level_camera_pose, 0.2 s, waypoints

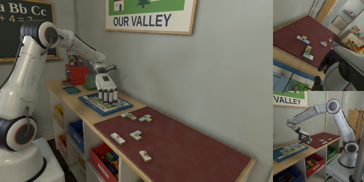R -139 421 915, 1 100 0, 54 -1 -84, 8, tips 24 46 154, 25 88 157, 9 62 105, -14 57 94, -30 55 84. Base. Camera 479, 2 33 94, 100 -5 0
R465605479501600500554499416008t500500500i500500500m500500500r500500500l500500500 B500500500

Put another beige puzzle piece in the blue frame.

R475605464501600498552498415007t500499500l500500499
